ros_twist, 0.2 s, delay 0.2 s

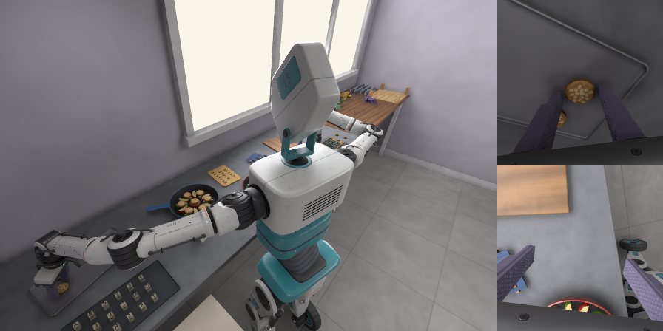R 389 -423 1038, 1 0 -100, -99 13 -1, 128. L 363 822 881, 15 29 -95, -88 47 1, 52. Base. Camera -372 480 1718, 69 -45 -57, -55 -84 0

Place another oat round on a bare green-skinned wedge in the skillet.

right_twist: {linear: {x: 0.000, y: 0.000, z: 0.000}, angular: {x: 0.00, y: 0.00, z: 0.00}}
right_gripper: {position: 0.128}
left_twist: {linear: {x: 0.000, y: 0.000, z: 0.000}, angular: {x: 0.00, y: 0.00, z: 0.00}}
left_gripper: {position: 0.049}
cmd_vel: {linear: {x: 0.000, y: 0.000}, angular: {z: 0.00}}
